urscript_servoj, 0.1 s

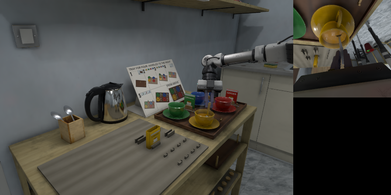R joints 59 97 -106 80 -51 95 57, 698 -125 122, -44 37 -82, -64 -76 0, 10. Torso joints 676. Base. Camera 114 521 461, 83 -45 -34, -48 -88 -1
servoj([1.0280, 1.6877, -1.8485, 1.3997, -0.8819, 1.6528, 0.9885])
rq_move(231)
set_torso([0.676])
set_base([0.000, 0.000, 0.0000])

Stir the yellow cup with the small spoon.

servoj([0.9610, 1.6762, -1.8486, 1.3126, -0.8803, 1.6738, 0.9778])
rq_move(255)
